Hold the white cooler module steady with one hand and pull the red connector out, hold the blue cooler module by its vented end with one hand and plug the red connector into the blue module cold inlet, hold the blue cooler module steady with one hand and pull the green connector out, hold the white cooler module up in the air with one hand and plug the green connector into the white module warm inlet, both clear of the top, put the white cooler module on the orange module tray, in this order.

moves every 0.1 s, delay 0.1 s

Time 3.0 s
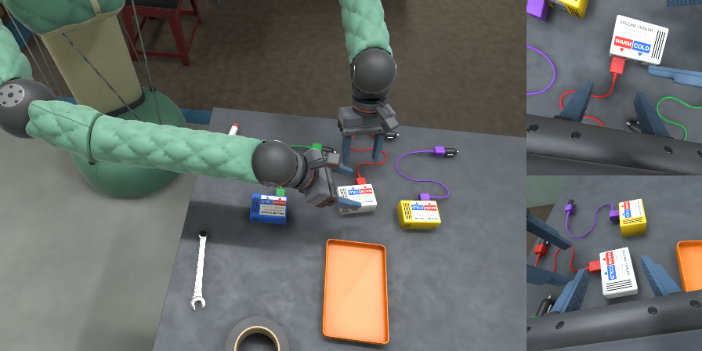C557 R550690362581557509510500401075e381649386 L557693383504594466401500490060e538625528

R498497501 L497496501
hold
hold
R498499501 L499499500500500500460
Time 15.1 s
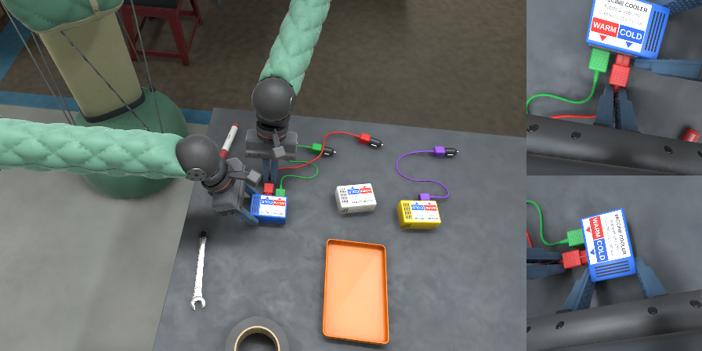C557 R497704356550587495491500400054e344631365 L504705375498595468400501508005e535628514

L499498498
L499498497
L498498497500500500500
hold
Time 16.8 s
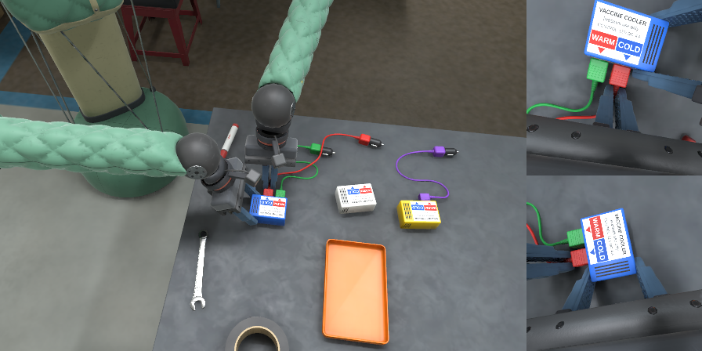C557 R497704356550587493489499401054e344631365 L504705372498595469400500508005e533629511

R499498499 L498498503
R499498499 L499498502
R499498500 L499498501
hold
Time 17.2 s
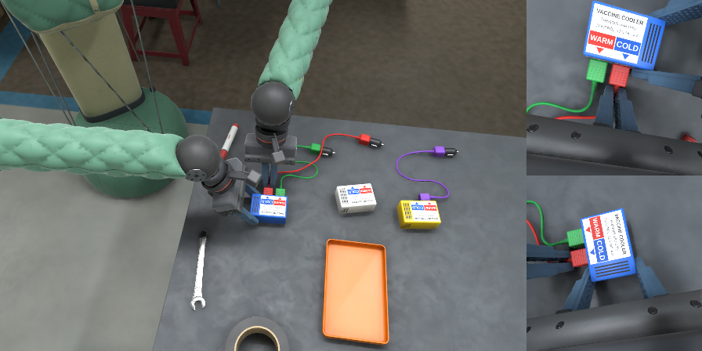C557 R497704357550587496491500400054e344632366 L504705372498594467400500508005e534629512

hold
hold
L499498500500500500512
hold
hold
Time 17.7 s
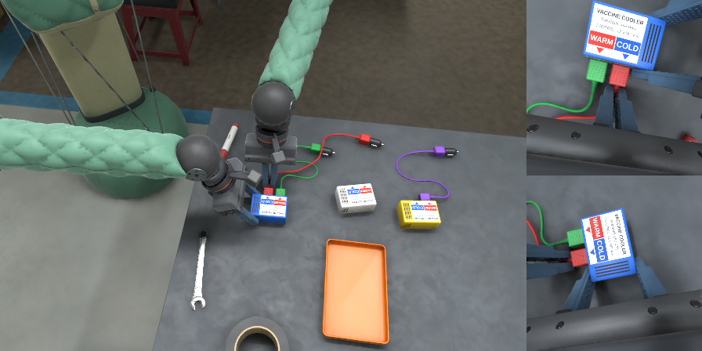C557 R497704356550587496491500400054e344632366 L504705372497595467400500509011e534629512

L498499501
hold
hold
L499497501
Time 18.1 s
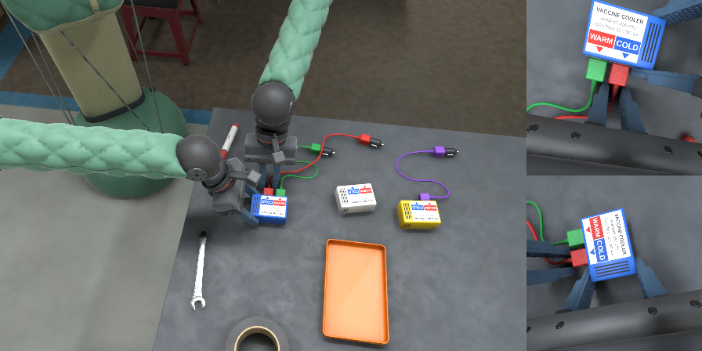C557 R497704356550587495491500400054e344632366 L504705372497595468400500509017e534629512

L499494502
L499490503
L500486504
L502485505e499496497
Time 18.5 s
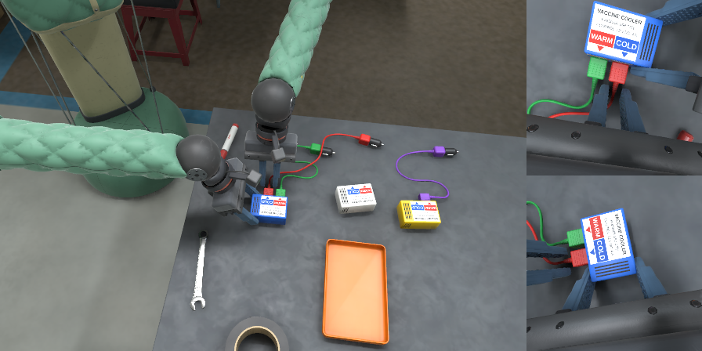C557 R497704356550587495491500400054e344632366 L504702373497595468400500509017e534628513

L508490503
L513495500499500500500
L514500499
L512500498499500500500
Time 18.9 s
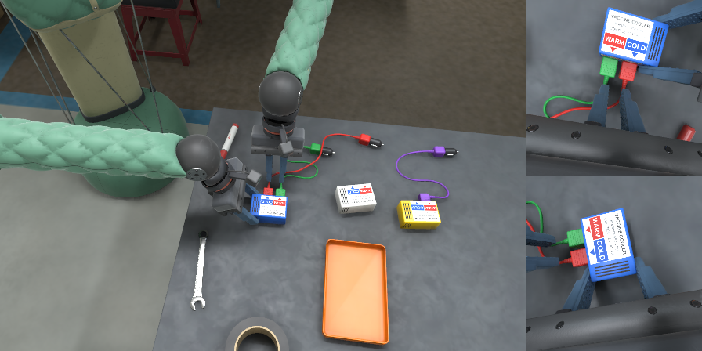C557 R497704356550587495491500400054e345631366 L508699374497594467400500509017e535626515

L505505497499500500500
L500510496
L498510496
L498507497
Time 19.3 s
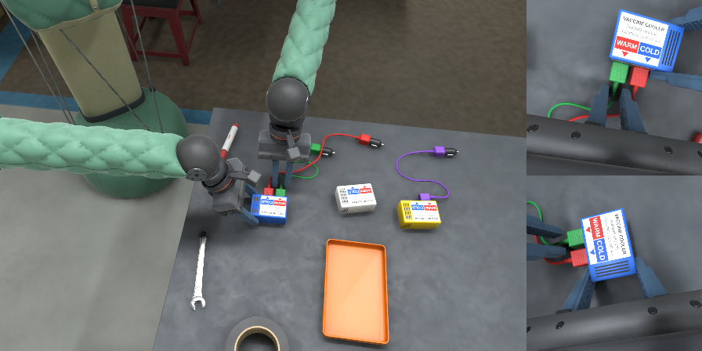C557 R497704356550587495491500400054e344631366 L511703372497594466400500508017e535629514

hold
L499499500
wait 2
L499498500500500500483
hold
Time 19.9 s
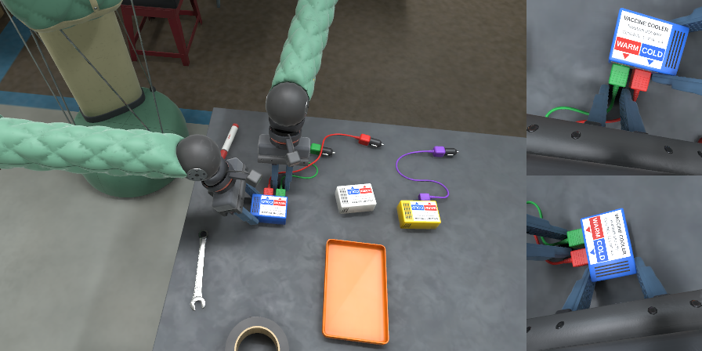C557 R497704356550587495491500400054e344631366 L511705371497594466400500508017e534630514

hold
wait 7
L499499501
hold
hold
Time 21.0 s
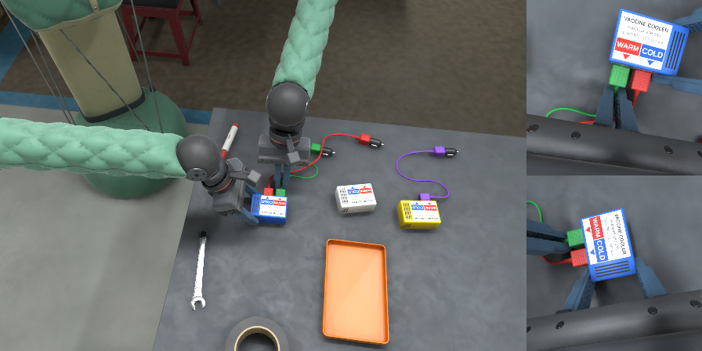C557 R497704356550587495491500400054e344631366 L511705371497594466400500508005e534630513

L499499504
L499499506
L500499508
L500498510
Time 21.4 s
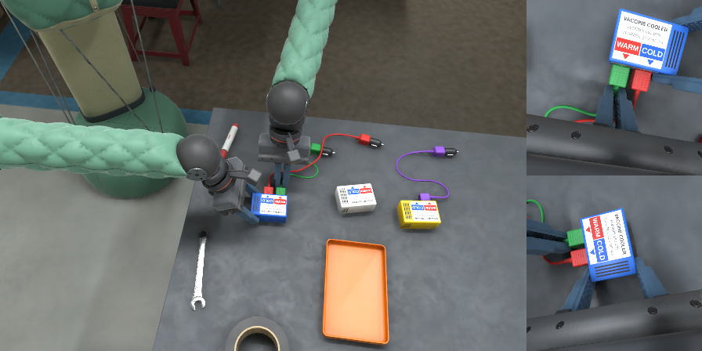C557 R497704357550587496492500400054e345631366 L511705372497594465400500508005e535630515

L500499511
L500499512
L500499512
L499498508
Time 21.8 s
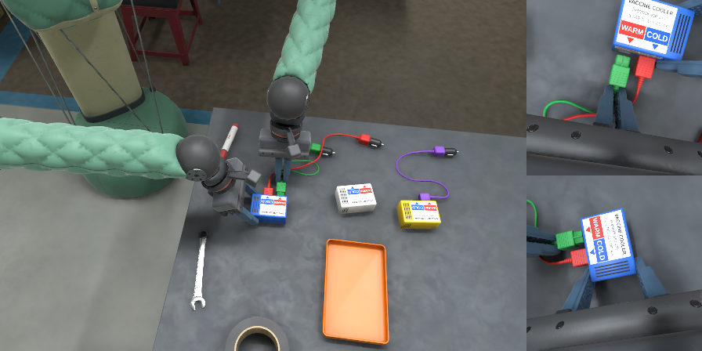C557 R497704356550587495491500400054e344631366 L512705377497594466400500508005e536630518

L499498505
L499498503
hold
hold
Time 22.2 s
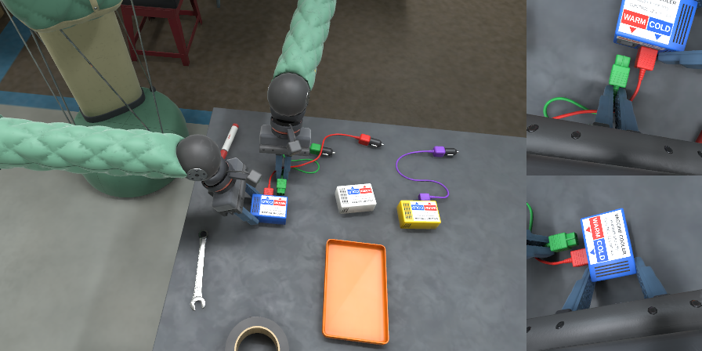C557 R497704356550587495491500400054e344631366 L512705378497594466400500508005e536630520

L498494501e498508493
L499488501e499504496
L499476501
L499463500
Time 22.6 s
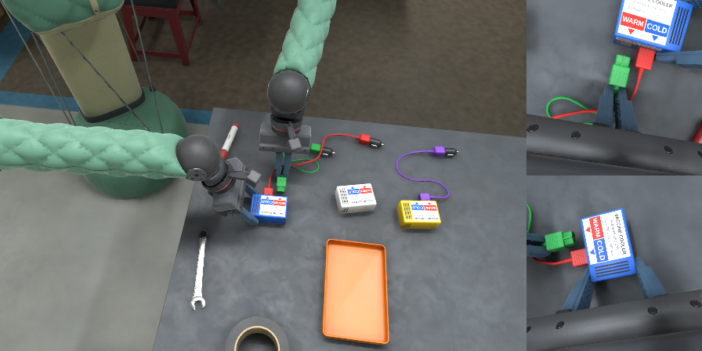C557 R497704356550587495491500400054e344632365 L512702378497594466400500508005e537631521

L500462501
L503464502
L511477504500498500500e500492499
L521490507500497500500
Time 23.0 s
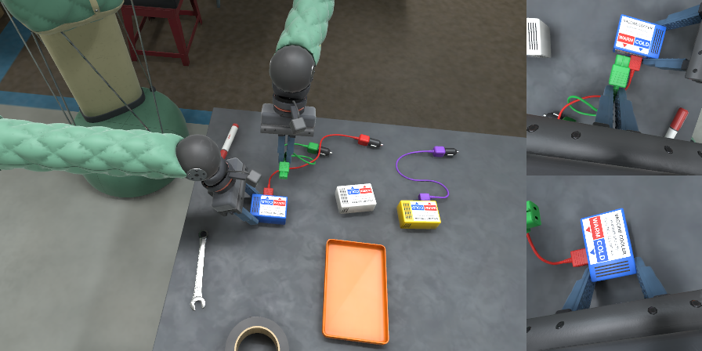C557 R497704356550587495491500400054e344632365 L513687379497594466400500508005e537625522

L532495510500496500500
L540498513500495499500
L544499515500494499500
L544498514500494500500e502502507
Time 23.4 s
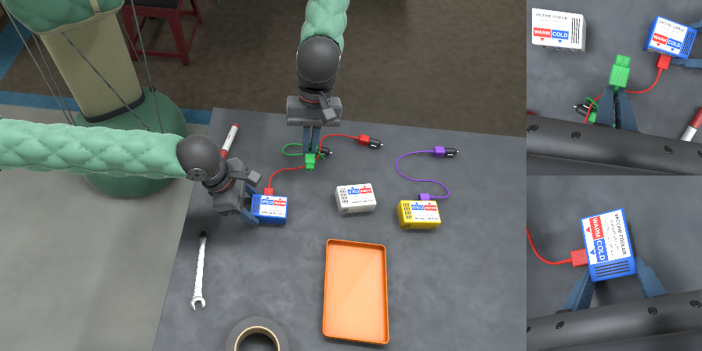C557 R497704356550587495491500400054e344632365 L529686384500594466400500501005e539624528

L545497514500494500500
L542497514500494499500
L537498512500494499500
L529499510500496499500
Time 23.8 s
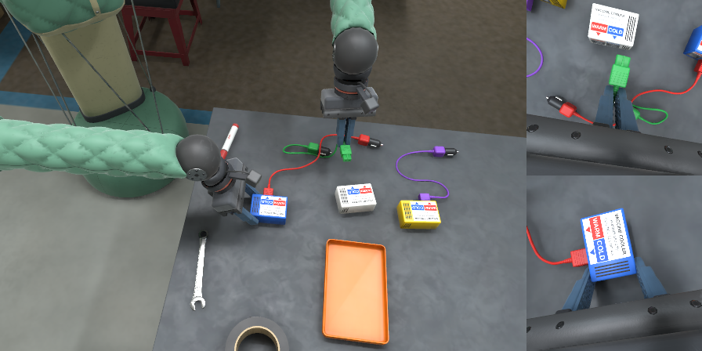C557 R497704356550587495491500400054e344633365 L548686390503594466400500492005e540624535

L518498506500498499500e499502495
L507497503e499499490
L501497501500499500500e499501490
L499499501e498505490
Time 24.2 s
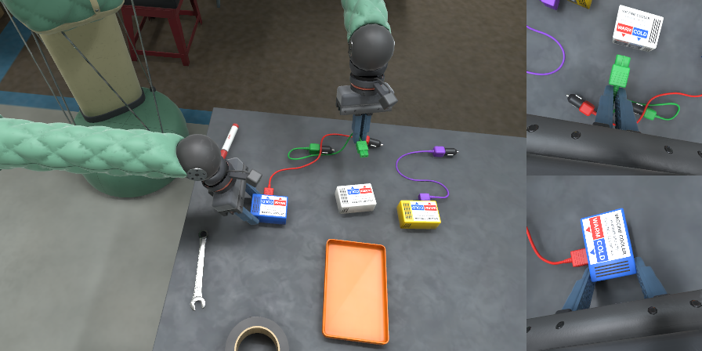C557 R497704356550587495491500400054e344632365 L556686392504594466401501489005e540623537

Le499504490
hold
R498499501
hold
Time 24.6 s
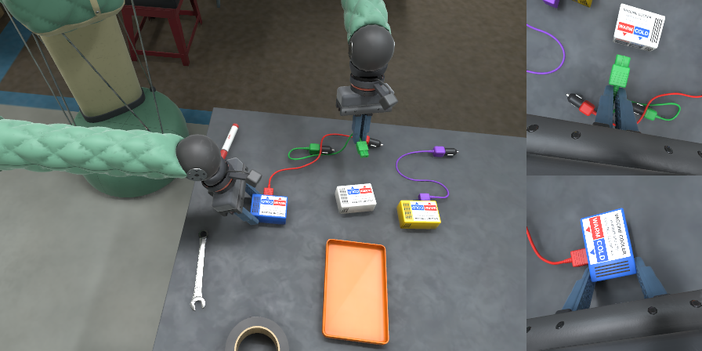C557 R497704356550587495491500400054e344633365 L556686392504594466401500488005e540623537

hold
hold
hold
L498497500
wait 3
R499498501500500499521
hold
hold
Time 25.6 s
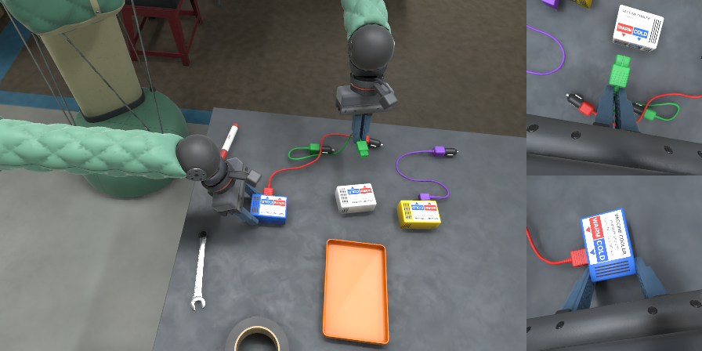C557 R497704357550587495491500400054e344633365 L555686392504594466401500489005e540623537

hold
hold
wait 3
R498496500
R498492500
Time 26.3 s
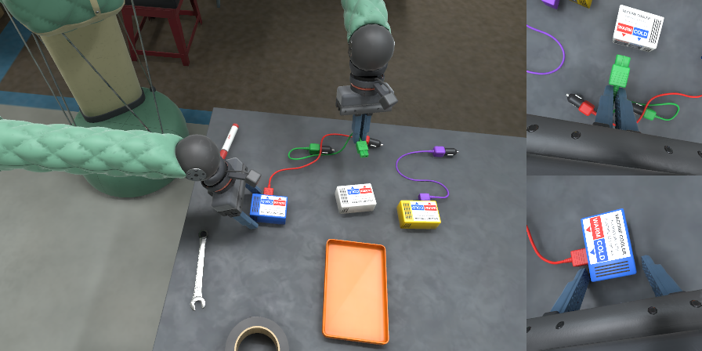C557 R497704357550586495491500400075e344633365 L556686392504594466401500488005e540623537

R499483500
R499472501
R500470501
R502478501500499499500
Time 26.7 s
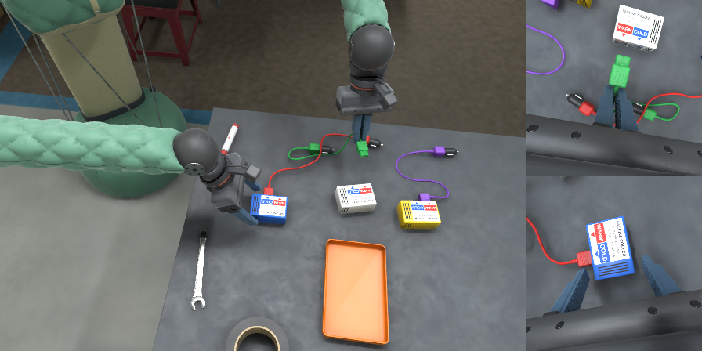C557 R497697356550586495491500400075e343629365 L556686392504594466401500489005e540623537

R510487502500498497500
R523492503500498494500
R535496504500497490500
R545497506500495487500
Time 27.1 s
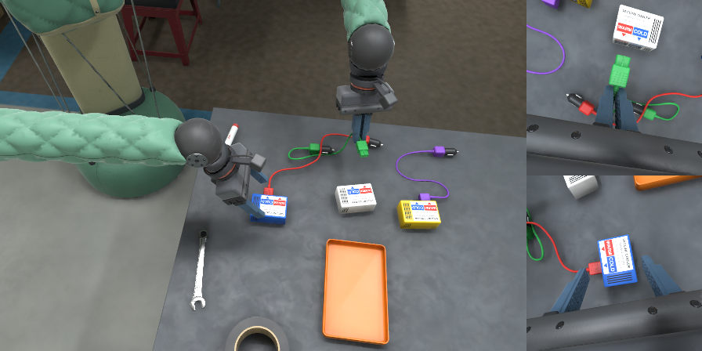C557 R502691357554584497493500400075e346629366 L555686392504594466401500488005e540623537

R551496506500494485500
R552495507500494485500
R552495507500495484500
R551495507500495484500
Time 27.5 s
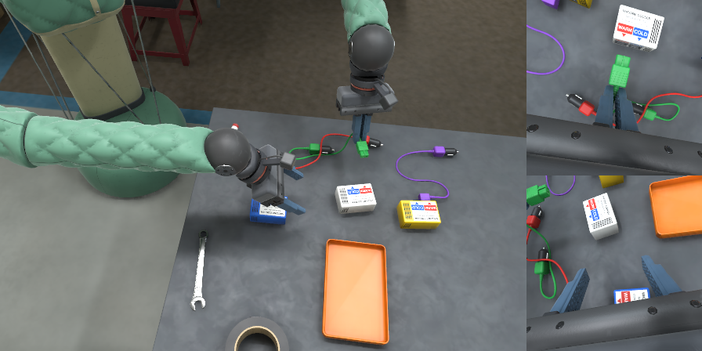C557 R524690359570572502502502400075e359639372 L556686392504594466401500489005e540623537

R546497507500495485500
R539498506499496487500
R527499504499498491500
R515498503500499494500
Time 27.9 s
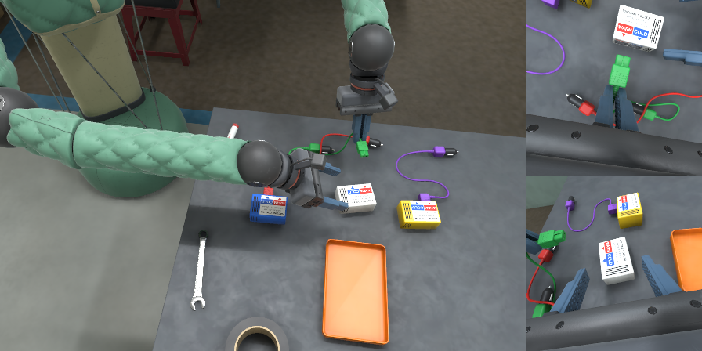C557 R545690362583556508510501400075e374651383 L556686392504594466401500489005e540623537

R505498502
R500497501 L498498500
hold
hold
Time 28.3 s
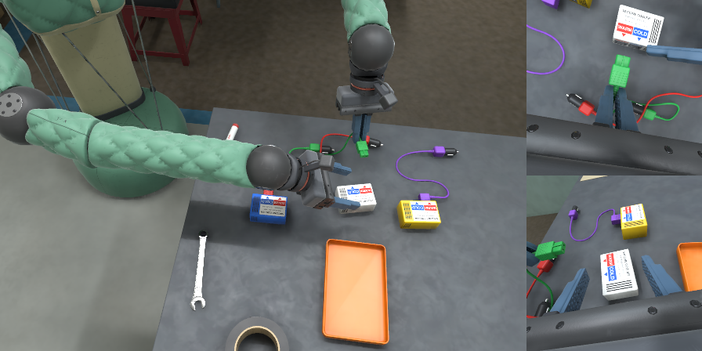C557 R550690362585551510511501401075e378654386 L555686392504594466401500488005e540623537

R499499501
R499503501
R499510501499500499500
R498517501 L499498501
